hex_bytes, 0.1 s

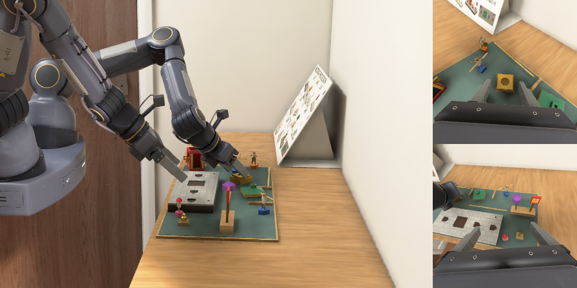R -86 420 1357, 69 71 14, 20 0 -98, 110. L 59 504 1616, 57 70 44, 62 0 -79, 60. Base. Camera 550, 0 26 97, 100 -1 0

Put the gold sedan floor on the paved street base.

8008008008008008000007F9804849800800800744800800800
